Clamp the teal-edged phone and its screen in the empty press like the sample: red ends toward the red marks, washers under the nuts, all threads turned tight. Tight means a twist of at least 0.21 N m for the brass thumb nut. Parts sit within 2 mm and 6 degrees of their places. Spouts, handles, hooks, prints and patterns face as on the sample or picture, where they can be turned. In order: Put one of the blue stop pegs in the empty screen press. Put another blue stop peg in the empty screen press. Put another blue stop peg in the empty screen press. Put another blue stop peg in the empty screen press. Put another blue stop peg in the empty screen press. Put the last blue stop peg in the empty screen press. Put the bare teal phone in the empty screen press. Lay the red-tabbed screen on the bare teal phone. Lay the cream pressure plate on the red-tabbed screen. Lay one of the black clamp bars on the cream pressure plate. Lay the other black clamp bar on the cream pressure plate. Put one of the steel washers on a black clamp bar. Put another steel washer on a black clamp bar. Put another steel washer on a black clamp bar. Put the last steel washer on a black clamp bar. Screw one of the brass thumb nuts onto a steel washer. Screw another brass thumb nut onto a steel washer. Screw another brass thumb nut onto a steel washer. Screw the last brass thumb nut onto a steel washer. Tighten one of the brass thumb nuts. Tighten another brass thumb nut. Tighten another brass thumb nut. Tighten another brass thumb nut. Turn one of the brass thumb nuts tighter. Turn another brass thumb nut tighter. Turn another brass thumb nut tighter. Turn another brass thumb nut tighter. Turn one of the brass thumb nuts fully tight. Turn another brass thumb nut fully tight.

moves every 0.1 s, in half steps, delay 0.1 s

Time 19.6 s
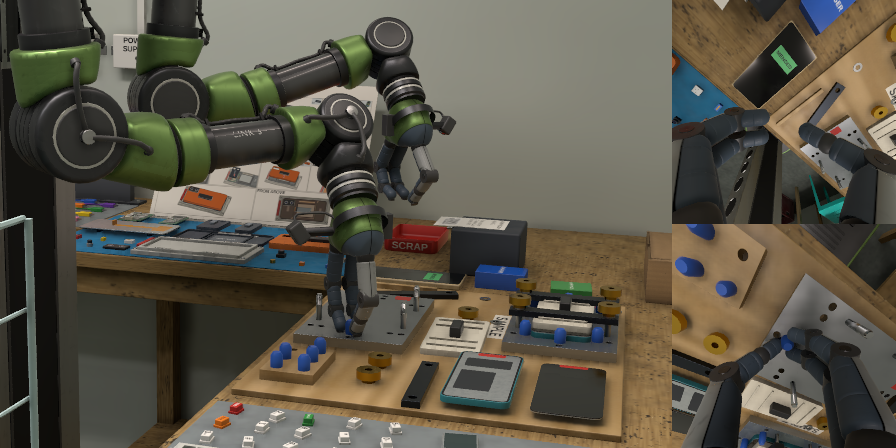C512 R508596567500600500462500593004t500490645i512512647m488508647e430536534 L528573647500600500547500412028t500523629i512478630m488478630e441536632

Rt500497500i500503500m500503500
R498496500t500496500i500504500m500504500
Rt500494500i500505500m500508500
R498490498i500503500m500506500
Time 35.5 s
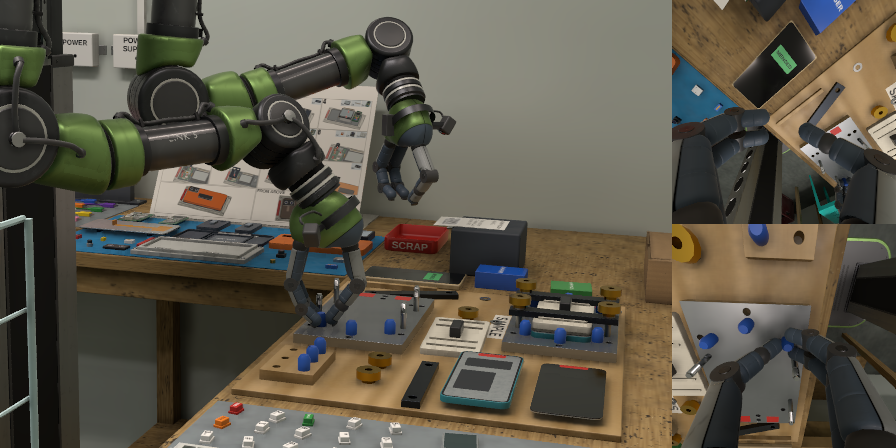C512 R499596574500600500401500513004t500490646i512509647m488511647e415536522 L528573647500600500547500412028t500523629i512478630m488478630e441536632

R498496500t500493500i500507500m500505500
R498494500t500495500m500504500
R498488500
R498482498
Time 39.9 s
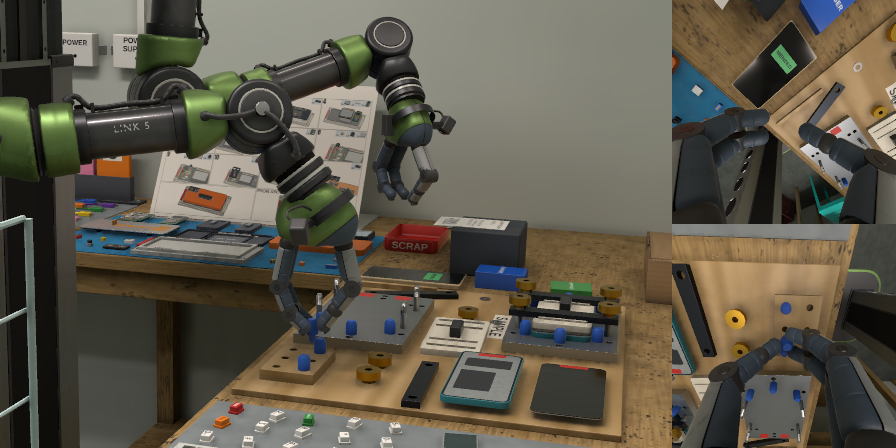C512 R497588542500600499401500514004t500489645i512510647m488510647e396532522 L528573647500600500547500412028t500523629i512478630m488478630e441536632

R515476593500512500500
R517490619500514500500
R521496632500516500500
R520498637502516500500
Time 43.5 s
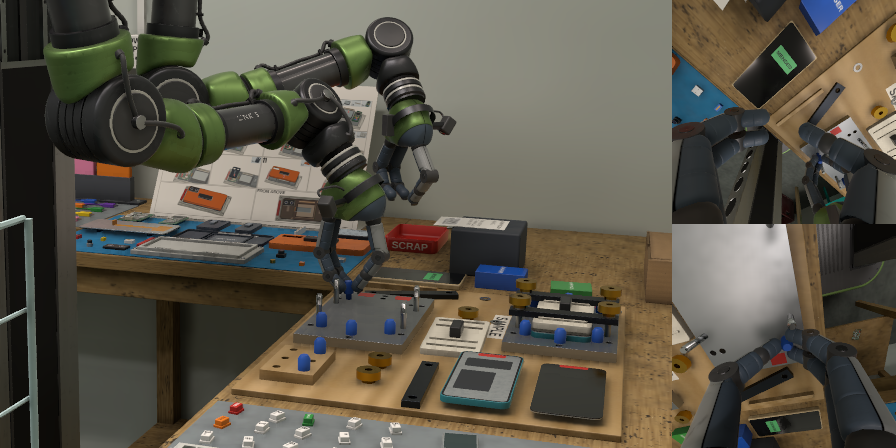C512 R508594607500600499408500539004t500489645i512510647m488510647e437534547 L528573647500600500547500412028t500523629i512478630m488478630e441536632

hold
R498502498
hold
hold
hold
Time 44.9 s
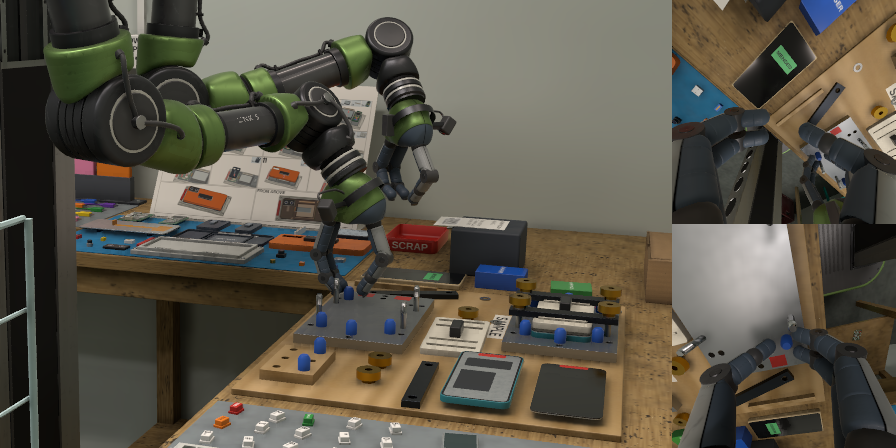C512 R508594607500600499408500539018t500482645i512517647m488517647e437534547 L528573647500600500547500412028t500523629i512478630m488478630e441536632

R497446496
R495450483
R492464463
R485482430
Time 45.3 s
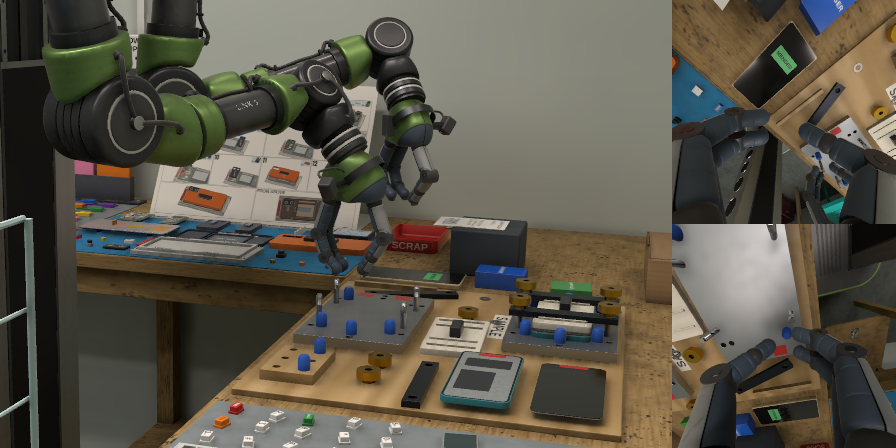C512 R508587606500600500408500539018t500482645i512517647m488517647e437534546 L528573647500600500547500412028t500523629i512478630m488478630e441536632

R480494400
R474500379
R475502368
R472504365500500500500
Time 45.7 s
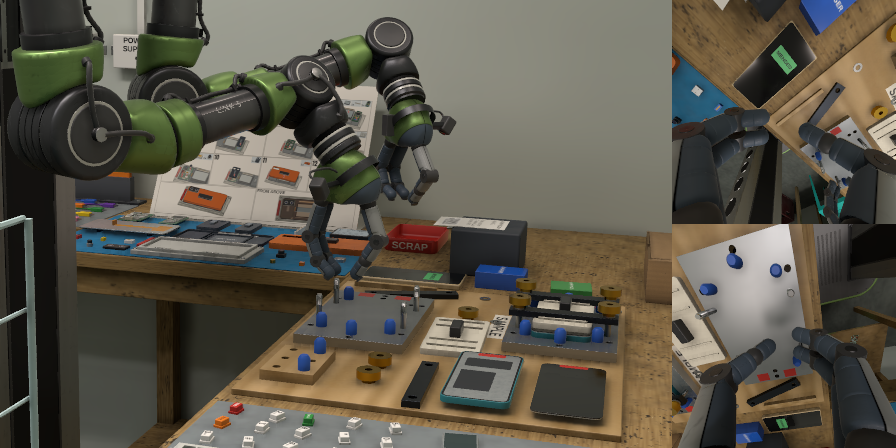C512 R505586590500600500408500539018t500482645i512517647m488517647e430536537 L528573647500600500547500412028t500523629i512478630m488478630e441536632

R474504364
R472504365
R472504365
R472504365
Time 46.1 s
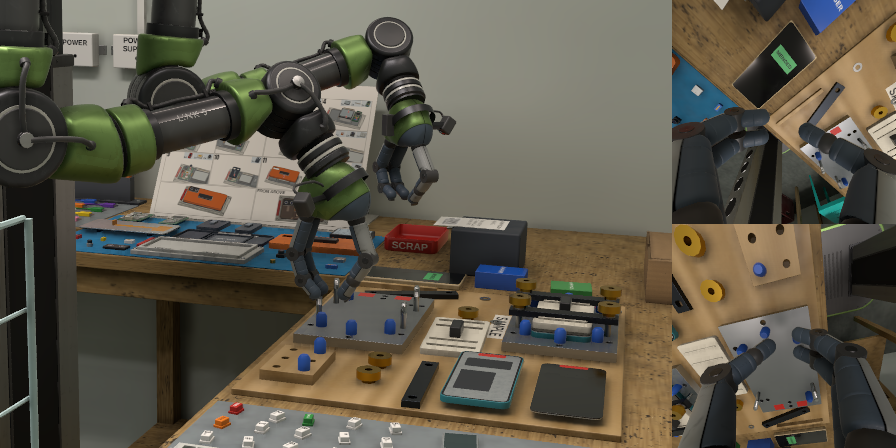C512 R501586567500600500408500539018t500482645i512517647m488517647e417536524 L528573647500600500547500412028t500523629i512478630m488478630e441536632

R472506365
R475504370
R477504380
R481506408
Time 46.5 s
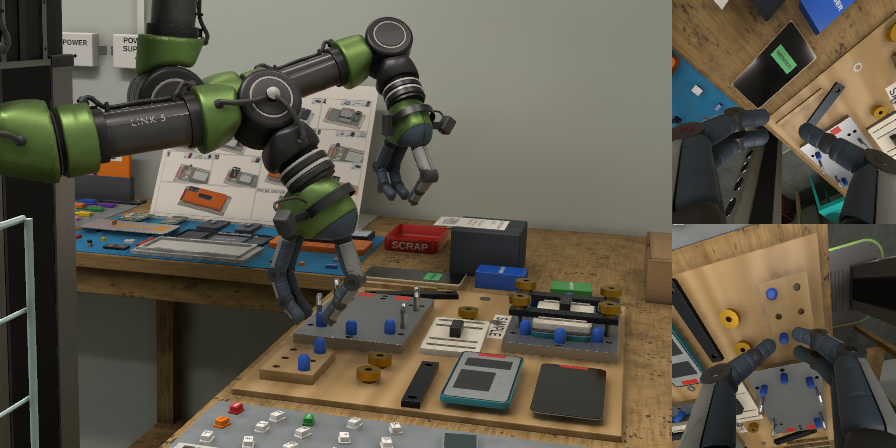C512 R497587547499600500408499539018t500482645i512517647m488517647e401534520 L528573647500600500547500412028t500523629i512478630m488478630e441536632

R486510439
R493508469
R496506487
hold
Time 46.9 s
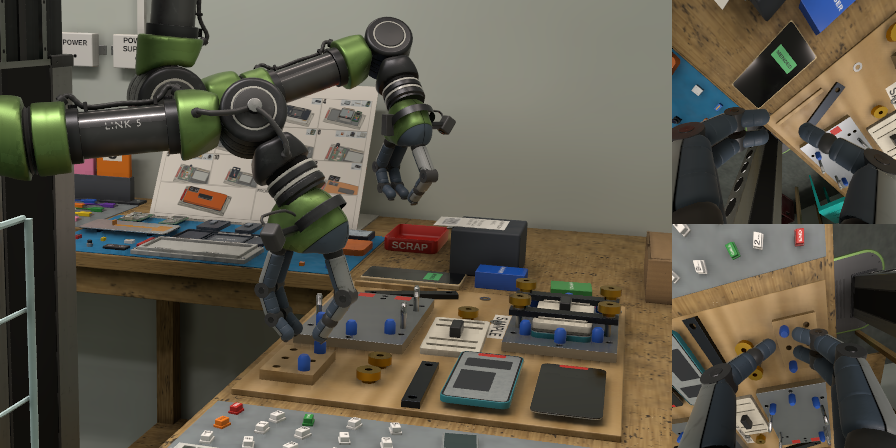C512 R495589534500600500408500539018t500482645i512517647m488517647e394532523 L528573647500600500547500412028t500523629i512478630m488478630e441536632

hold
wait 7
R500500502
hold
hold
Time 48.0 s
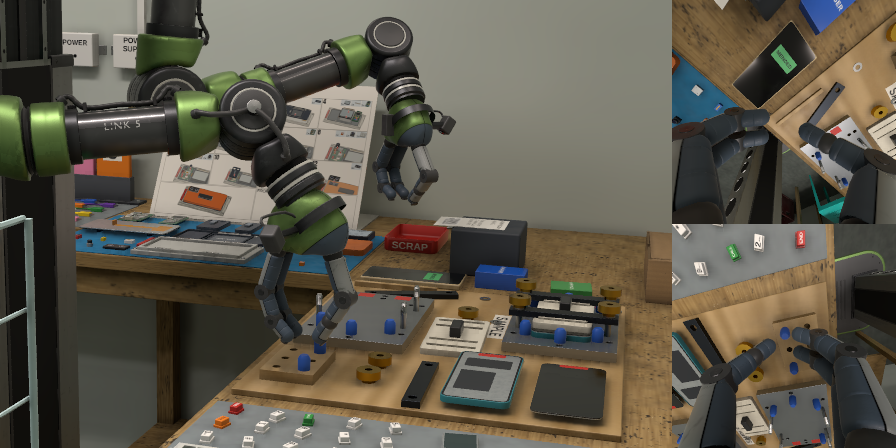C512 R495589534500600500408500539018t500482645i512517647m488517647e394532523 L528573647500600500547500412028t500523629i512478630m488478630e441536632

hold
R500508500
R500516500
R500528500
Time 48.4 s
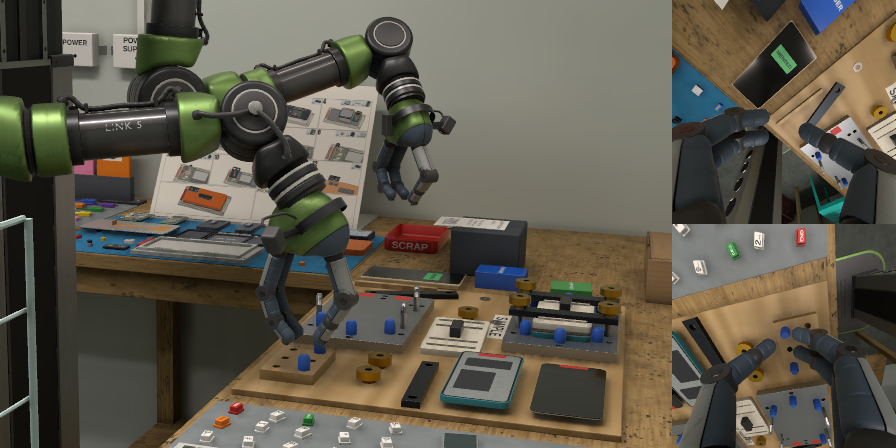C512 R495590534500600500408500539018t500482645i512517647m488517647e394532523 L528573647500600500547500412028t500523629i512478630m488478630e441536632

R500532500
R500530500
R500524500t500504500i500496500m500496500
R498516500i500495500m500495500
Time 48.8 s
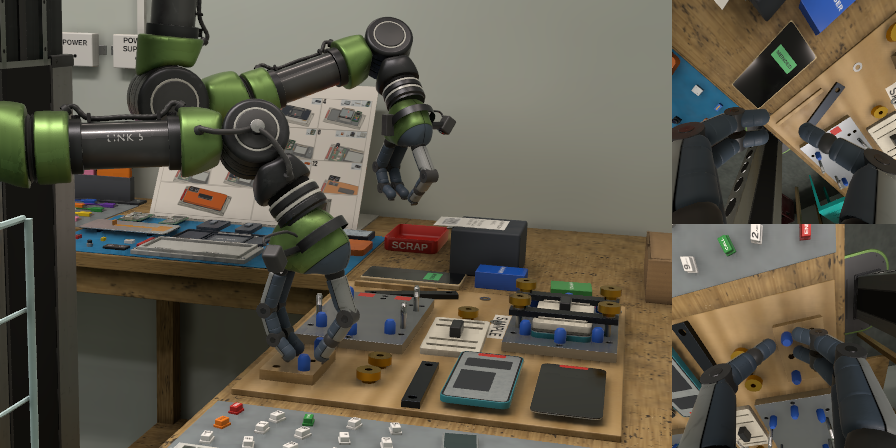C512 R495595534500600500408500539018t500482645i512517647m488517647e395532523 L528573647500600500547500412028t500523629i512478630m488478630e441536632

Rt500505500i500495500m500495500
Rt500505500i500495500m500495500
Rt500505500i500495500m500495500
Rt500505500i500494500m500495500
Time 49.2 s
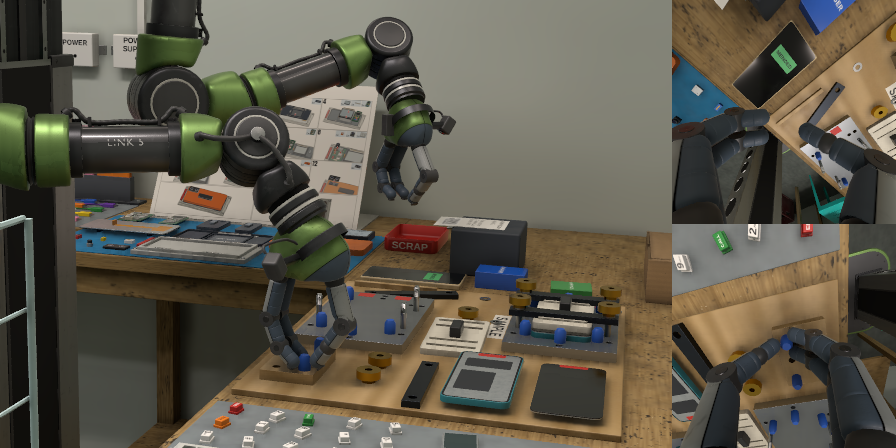C512 R495596534500600500408500539007t500488645i512512647m488512647e395532523 L528573647500600500547500412028t500523629i512478630m488478630e441536632

R498500500t500499500i500500499m500494500
Rt500503499i500497499m500498499
Rt500505498i500496498m500497498
Rm500499499
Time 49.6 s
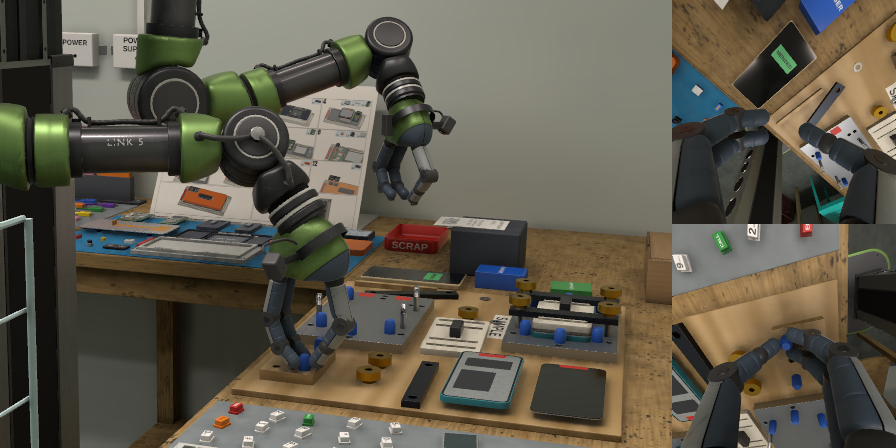C512 R495596534500600500408500539005t500488646i512511647m488509647e395532523 L528573647500600500547500412028t500523629i512478630m488478630e441536632

R498498500m500498499
R498488500
R500476502
R507470515
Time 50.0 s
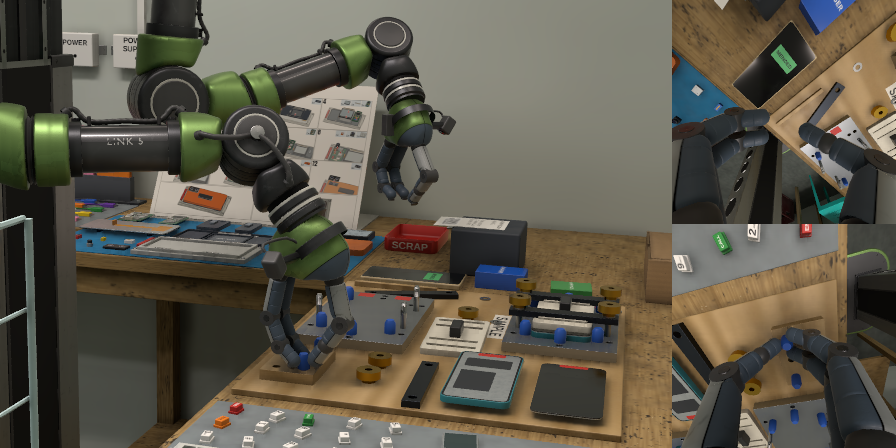C512 R495595534500600500408500539004t500489646i512511647m488509647e395532523 L528573647500600500547500412028t500523629i512478630m488478630e441536632

R516468534
R531468566
R548468594
R557468616
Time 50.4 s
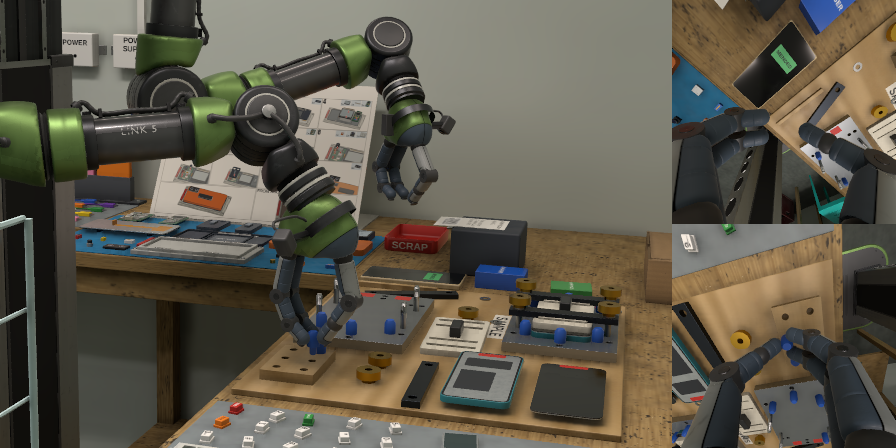C512 R498590541500600500408500539004t500489646i512511647m488509647e398533522 L528573647500600500547500412028t500523629i512478630m488478630e441536632

R561468624m500497499
R561466628
R561466628
R561466628
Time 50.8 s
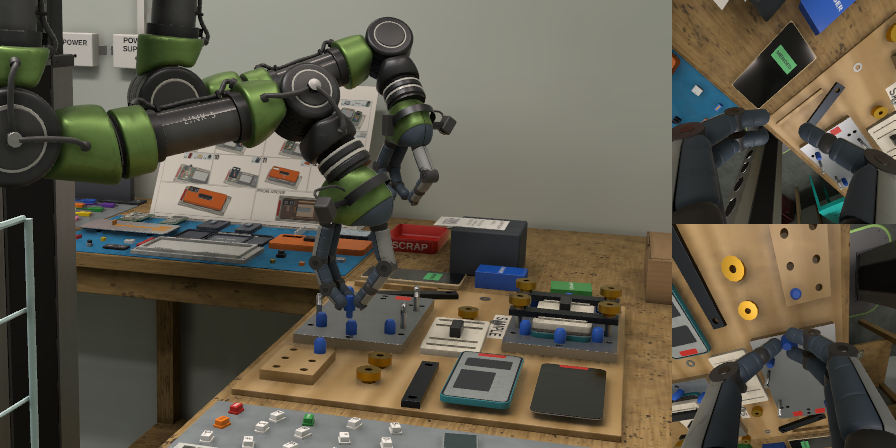C512 R508586559500600499408500539004t500489646i512511647m488509647e416536525 L528573647500600500547500412028t500523629i512478630m488478630e441536632

R561468628i500495498
R561468628502498500500t500505498
R561470626
R558482618
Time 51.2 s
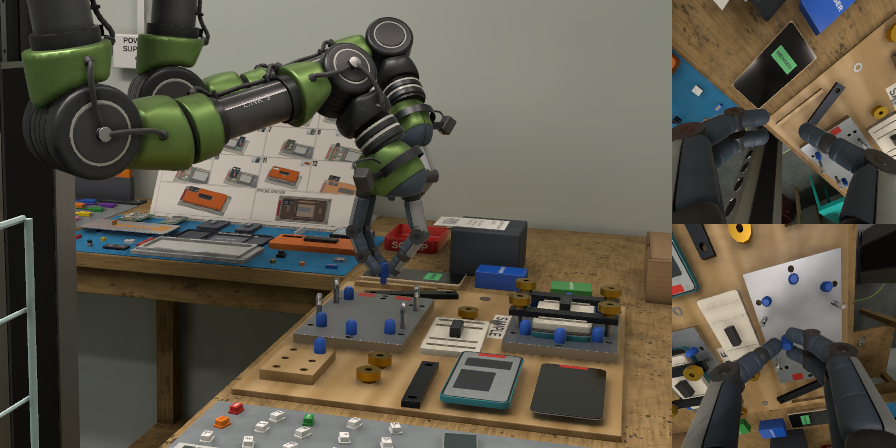C512 R520580583500600499408500539004t500489646i512511647m488509647e433536537 L528573647500600500547500412028t500523629i512478630m488478630e441536632

R550502605
R535536577
R522562547
R507570521
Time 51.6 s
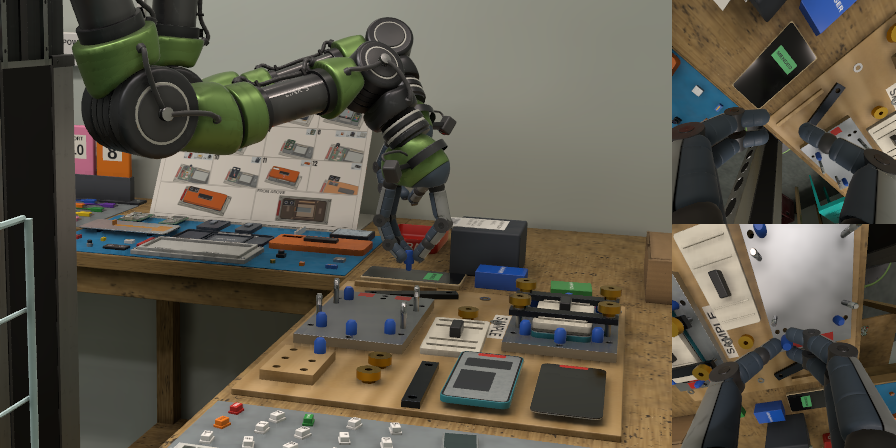C512 R528582600500600499408500538004t500489645i512511647m488509647e446532549 L528573647500600500547500412028t500523629i512478630m488478630e441536632

R501558506
R498536500
hold
hold
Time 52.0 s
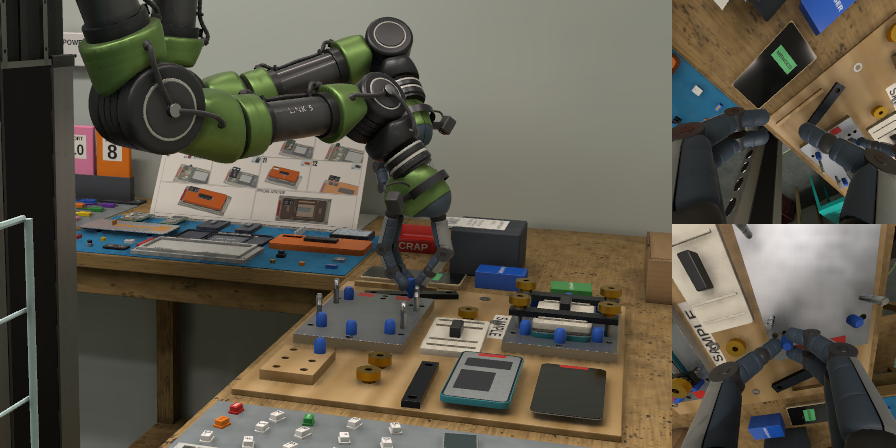C512 R529591602500600500408500538004t500489645i512511647m488509647e448531551 L528573647500600500547500412028t500523629i512478630m488478630e441536632

hold
hold
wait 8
R498504498
R498510498
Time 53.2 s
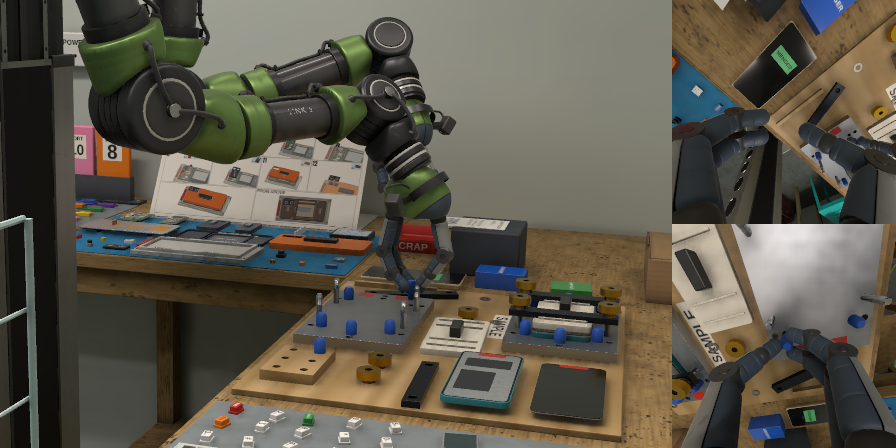C512 R529591602500600500408500538004t500489645i512511647m488509647e448531551 L528573647500600500547500412028t500523629i512478630m488478630e441536632

R498514498
R500516498
R500516498
R498514498
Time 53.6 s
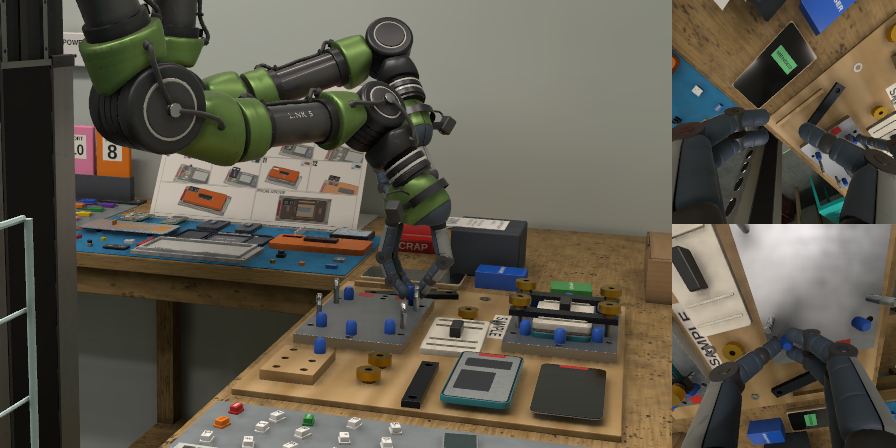C512 R529594602500600500408500538004t500489645i512511647m488509647e448531551 L528573647500600500547500412028t500523629i512478630m488478630e441536632

R498508498
hold
hold
R498500498
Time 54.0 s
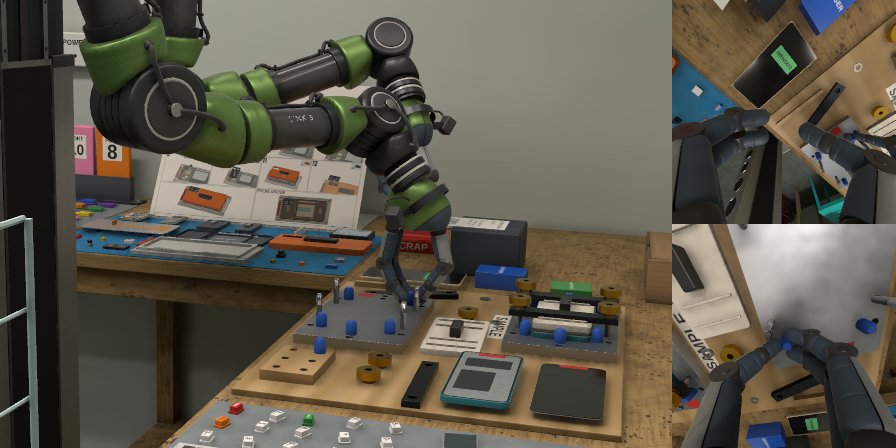C512 R529595602500600500408500538004t500489645i512511647m488509647e448531551 L528573647500600500547500412028t500523629i512478630m488478630e441536632

hold
R498500498500502500500
hold
hold
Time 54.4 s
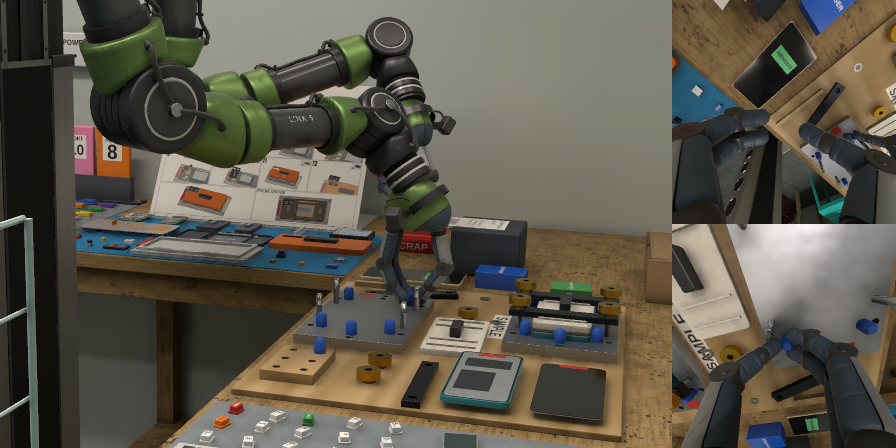C512 R529596602500600500408500539004t500489645i512511647m488509647e448531551 L528573647500600500547500412028t500523629i512478630m488478630e441536632

hold
R498498498t500502499i500498499m500498499
R498496498t500501500i500499500m500499500
Rt500498500i500502500m500502500
Rt500497500i500503500m500503500
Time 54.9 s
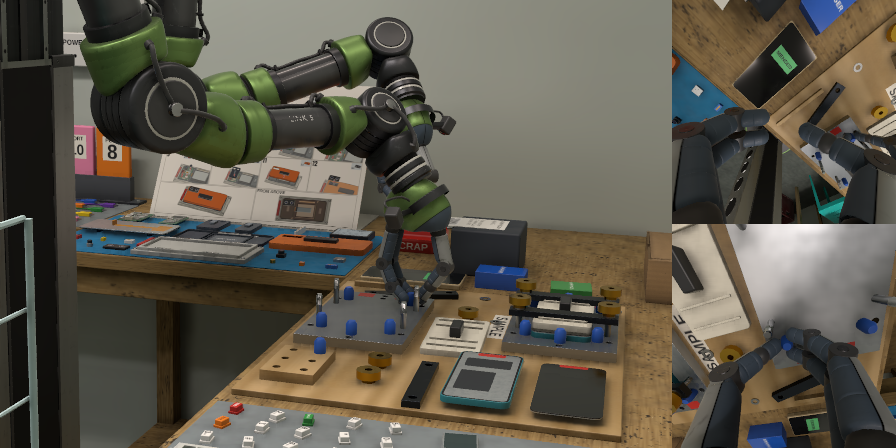C512 R529596602500600500408500539004t500489646i512511647m488509647e448531552 L528573647500600500547500412028t500523629i512478630m488478630e441536632

Rt500496500i500504500m500505500
R498494498t500494500i500506500m500507500
R498486498t500496500i500504500
R496476499m500503500
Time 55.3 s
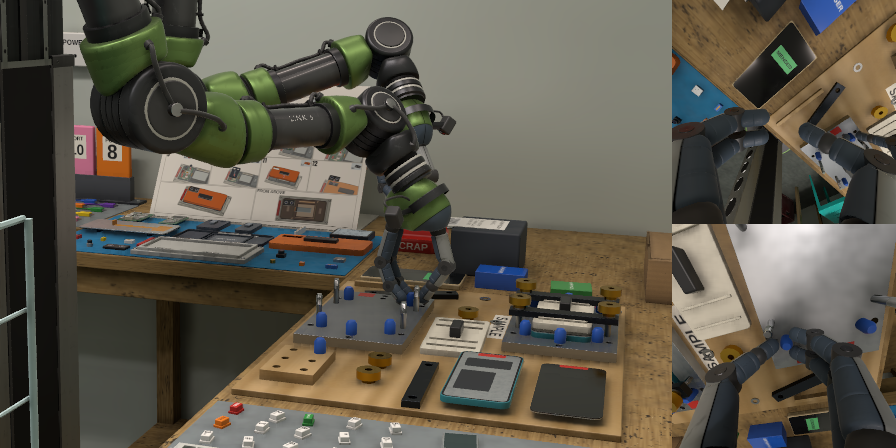C512 R529595602500600500408500539013t500485646i512515647m488514647e448531552 L528573647500600500547500412028t500523629i512478630m488478630e441536632

R493458493
R487442482
R475442456
R458456426
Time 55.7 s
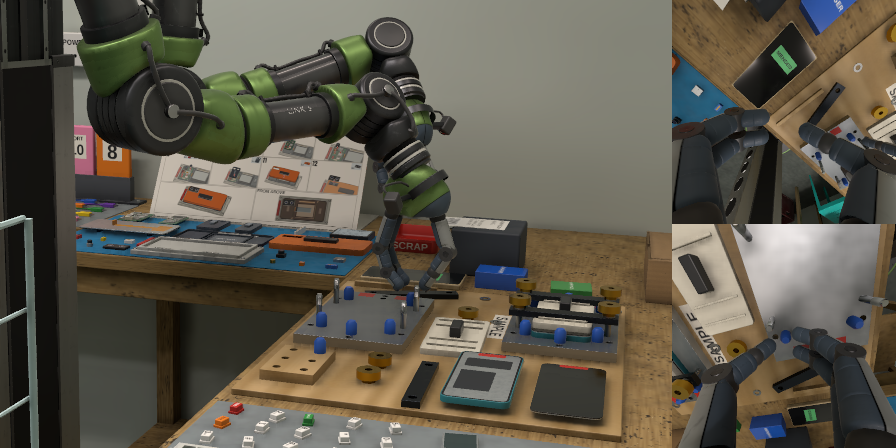C512 R528589601500600500408500539018t500483646i512517647m488517647e447531550 L528573647500600500547500412028t500523629i512478630m488478630e441536632

R442476402
R433494387
R428504380
R428508378
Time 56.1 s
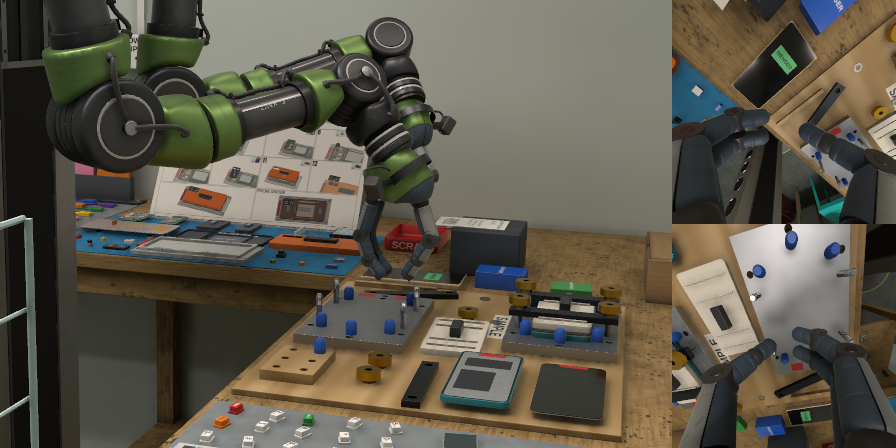C512 R522584589500600500408500539018t500483646i512517647m488517647e436535540 L528573647500600500547500412028t500523629i512478630m488478630e441536632

R428508378
R430510380
R430510384
R436512393
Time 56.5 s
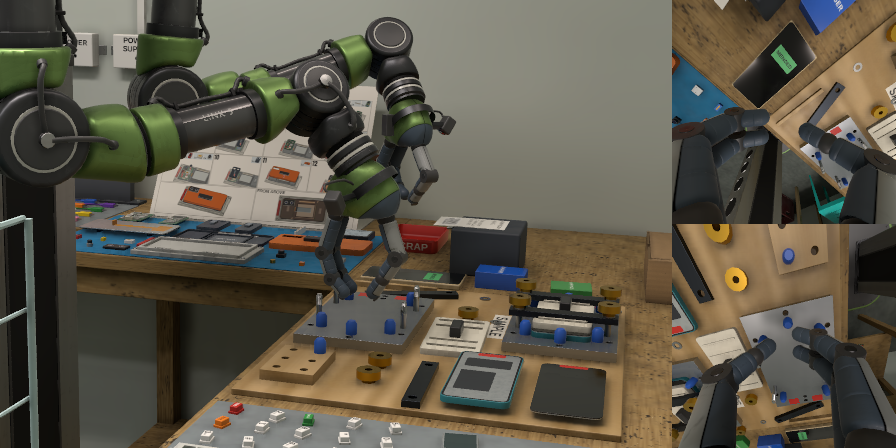C512 R510585569500600501408500539018t500483646i512517647m488517647e419537527 L528573647500600500547500412028t500523629i512478630m488478630e441536632

R448514417
R464516443
R481512471
R492506487
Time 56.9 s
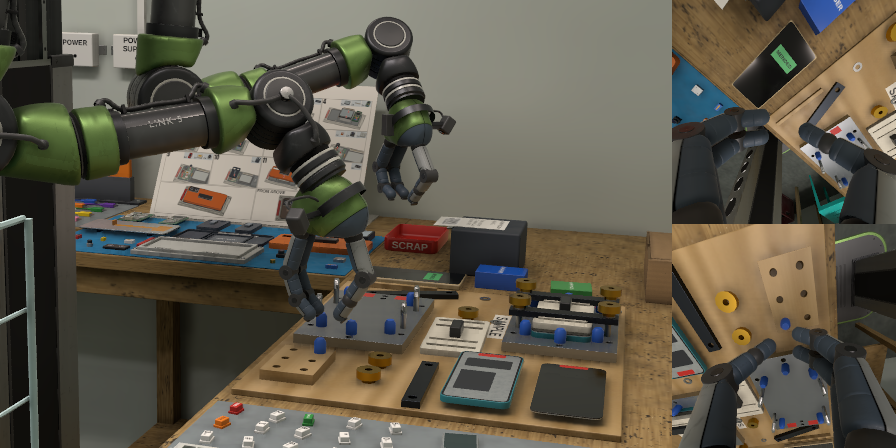C512 R500588552500600501408500539018t500483646i512517647m488517647e405535521 L528573647500600500547500412028t500523629i512478630m488478630e441536632

hold
hold
hold
hold
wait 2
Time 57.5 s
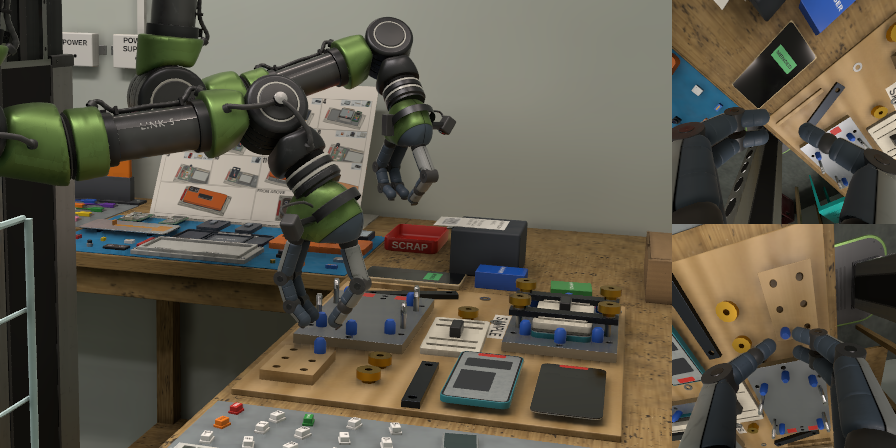C512 R499589549500600500408500539018t500483646i512517647m488517647e404534521 L528573647500600500547500412028t500523629i512478630m488478630e441536632

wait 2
R498508500
R498518500
R500528500500498498500
R500534500
R498532500
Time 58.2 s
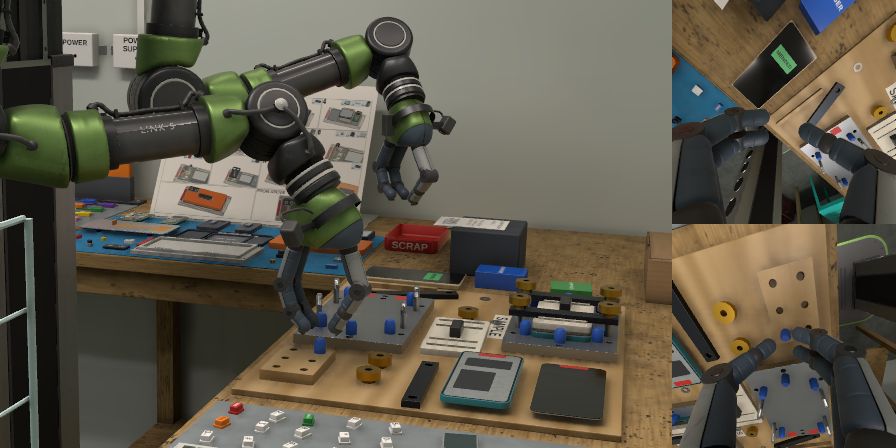C512 R499591549500600500408500539018t500483646i512517647m488517647e404534521 L528573647500600500547500412028t500523629i512478630m488478630e441536632

R498524500500500500500t500505500i500494500m500495500
R498514500m500494500
R498508500t500505500i500494500
R498504500t500506500i500493500m500494500
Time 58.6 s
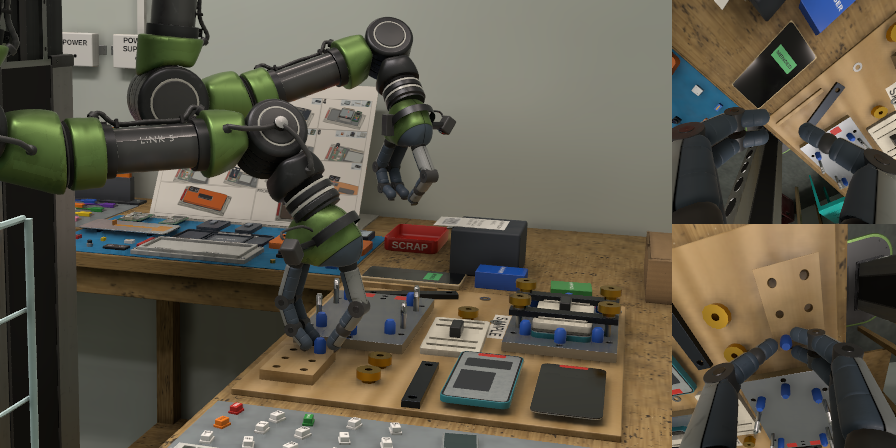C512 R499596549500600500408500538014t500484646i512515647m488515647e404534521 L528573647500600500547500412028t500523629i512478630m488478630e441536632

Rt500505500i500494500m500494500
Rt500500499i500493499m500499499
Rt500503498i500497498m500497498
Rt500505497i500497497m500496497
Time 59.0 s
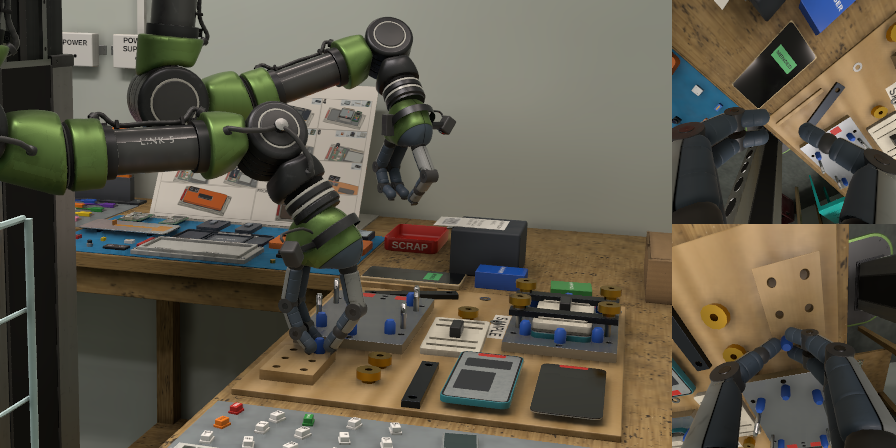C512 R499596549500600500408500538005t500489646i512510648m488510648e404534521 L528573647500600500547500412028t500523629i512478630m488478630e441536632

Rt500506498i500499498m500497499
R498492500t500505499
R498482500t500504499
R501466508t500503499i500497499
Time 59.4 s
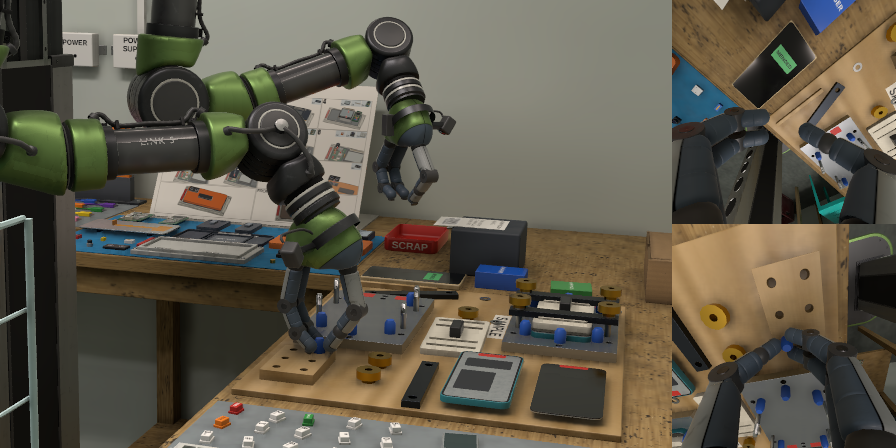C512 R499596549500600500408500539004t500489645i512510647m488510647e404534521 L528573647500600500547500412028t500523629i512478630m488478630e441536632

R506454521
R516452550
R528466583
R536480610
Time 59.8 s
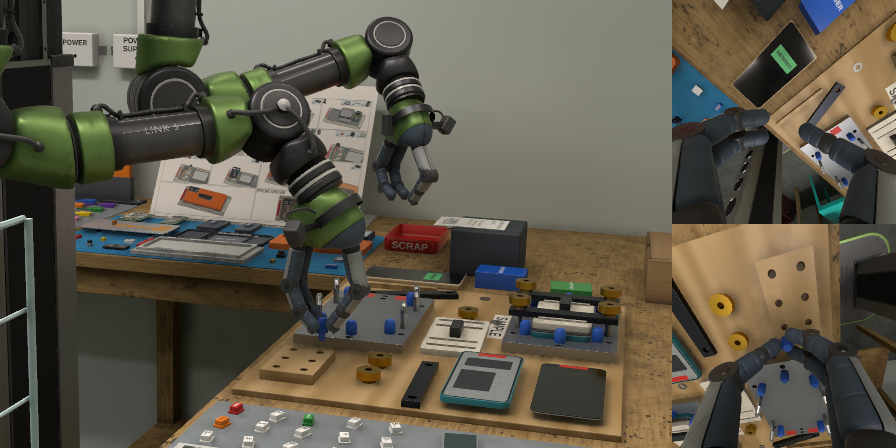C512 R500590553500600500408500539004t500489645i512510647m488511647e406535521 L528573647500600500547500412028t500523629i512478630m488478630e441536632

R541490627m500496498
R542496633
R544498633
R544498633t500504499
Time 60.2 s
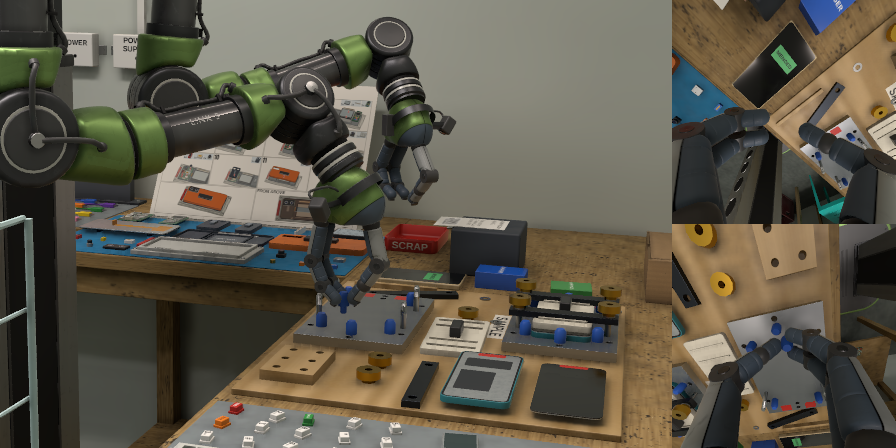C512 R506588569500600499408501539004t500489645i512510647m488510647e421537528 L528573647500600500547500412028t500523629i512478630m488478630e441536632

R544498633t500504498i500496499m500496499
R541500629
R538504623
R530512600
